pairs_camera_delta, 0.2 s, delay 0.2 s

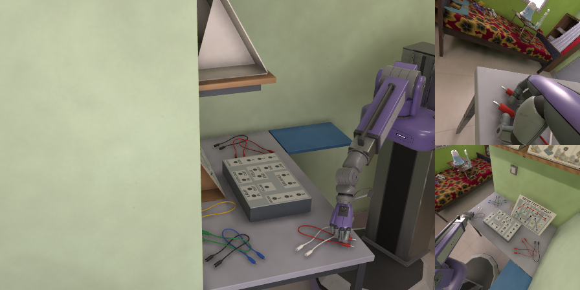R 465 345 1767, 12 88 45, -37 46 -81, 4, tips 18 31 104, 19 64 104, 6 36 87, -8 31 78, -18 32 71. Base. Camera 1928, 0 -88 -47

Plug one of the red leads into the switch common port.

position x=+0 y=+2 z=+2 rotation rx=+0.1 ry=+0.1 rz=-0.1 grip=-4 thumb thumb_x=+0 thumb_y=+5 thumb_z=+0 index index_x=+1 index_y=-6 index_z=+0 middle middle_x=+0 middle_y=+0 middle_z=+0 ring ring_x=+0 ring_y=+0 ring_z=+0 little little_x=+0 little_y=+0 little_z=+1 | base forward=+0 left=+0 turn_left=+0.0
